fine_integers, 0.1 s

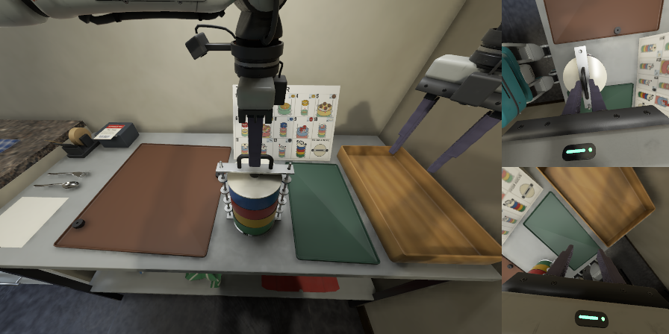R 411 -340 273, 0 0 -100, -80 -60 0, 60. L 423 -9 261, 0 0 -100, 100 -4 0, 19. Base. Head 0 45. Camera 151 0 501, 71 0 -71, 0 -100 0
41145,-33953,27347,28106,-14035,-6,5968,42317,-917,26123,22626,21742,11,1903,0,0,0,-13,7860

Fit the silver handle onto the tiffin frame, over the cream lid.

41143,-33958,27346,28106,-14037,-8,5968,42217,-918,27022,22629,21741,12,2403,0,0,-3,-9,7855
